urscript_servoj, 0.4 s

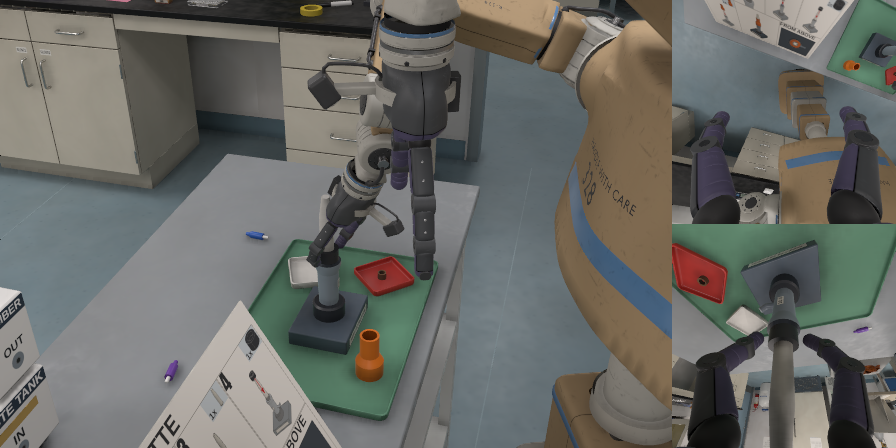R joints 112 16 -123 111 -74 -8 132, 424 -249 159, 30 -26 -92, 65 76 0, 46, tips 0 -32 146, 0 30 147. L joints 162 -2 -146 79 -60 80 -116, 369 177 481, 0 0 -100, 0 -100 0, 126, tips 0 75 146, 0 -74 147. Torso joints 586. Base. Camera 471 767 848, -5 -85 -53, -100 7 -2
servoj([1.9495, 0.2820, -2.1390, 1.9352, -1.2993, -0.1327, 2.3067]) # right
rq_move(163) # right
set_thumb([0.000, -0.032, 0.146]) # right
set_index([0.000, 0.030, 0.147]) # right
servoj([2.8328, -0.0342, -2.5476, 1.3751, -1.0435, 1.3997, -2.0294]) # left
rq_move(0) # left
set_thumb([0.000, 0.075, 0.146]) # left
set_index([0.000, -0.074, 0.147]) # left
set_torso([0.586])
set_base([0.000, 0.000, 0.0000])

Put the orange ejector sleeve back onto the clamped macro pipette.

servoj([1.9551, 0.2687, -2.1405, 1.9504, -1.2988, -0.1278, 2.3331]) # right
rq_move(157) # right
set_thumb([0.000, -0.033, 0.146]) # right
set_index([0.000, 0.032, 0.147]) # right
servoj([2.8325, -0.0328, -2.5462, 1.3765, -1.0440, 1.3979, -2.0287]) # left
